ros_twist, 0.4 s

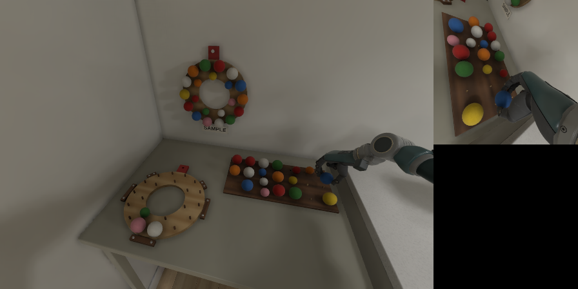R 564 -477 66, 1 0 -100, 91 41 1, 36, tips 15 21 124, 24 72 125, 6 72 125, -10 40 62, -21 40 56. Base. Head -7 36. Camera 140 -18 559, 81 -10 -58, -13 -99 0

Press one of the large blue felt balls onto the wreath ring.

twist: {linear: {x: -0.011, y: 0.170, z: 0.059}, angular: {x: 0.00, y: 0.01, z: -0.12}}
gripper: {position: 0.021}
thumb: {thumb_x: 0.000, thumb_y: 0.004, thumb_z: -0.001}
index: {index_x: 0.000, index_y: -0.003, index_z: 0.000}
middle: {middle_x: 0.002, middle_y: -0.004, middle_z: 0.001}
ring: {ring_x: 0.000, ring_y: 0.001, ring_z: -0.008}
little: {little_x: -0.001, little_y: 0.000, little_z: -0.006}
cmd_vel: {linear: {x: 0.000, y: 0.000}, angular: {z: 0.000}}
head: {pan: 0.00, tilt: 0.00}
